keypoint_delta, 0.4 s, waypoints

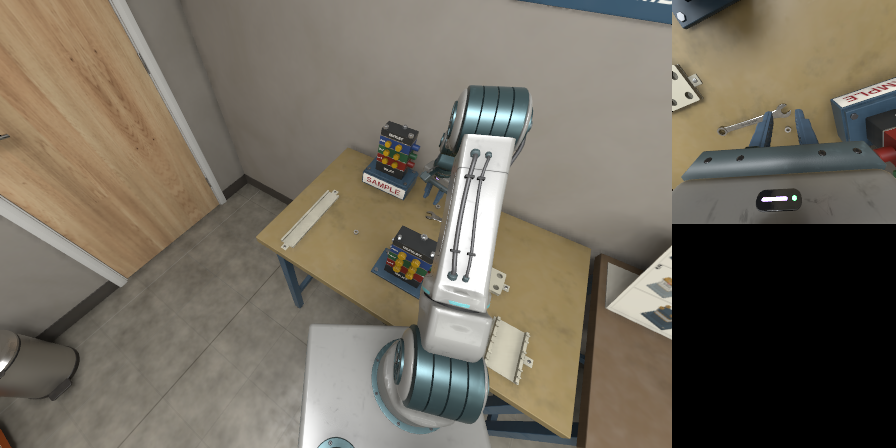R 330 672 610, 0 100 0, -64 0 77, 31. Base. Camera 809, 0 80 59, 100 0 0

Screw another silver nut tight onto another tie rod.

R549545545516500523485500478 B500500500
